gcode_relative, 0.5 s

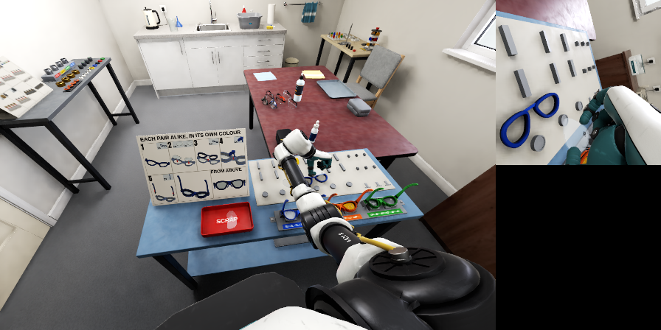R 426 -519 97, -44 -10 -89, 19 -98 2, 20, tips 17 22 107, 17 70 108, 7 45 64, -10 42 58, -22 41 52. Base. Head -23 47. Camera 65 -34 714, 63 -26 -73, -39 -92 0

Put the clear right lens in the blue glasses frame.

G91 G1 X-14.1 Y18.6 Z2.0 A-0.7 B0.5 C5.5 S5.2
M100 (thumb) -1.4 -0.6 0.3
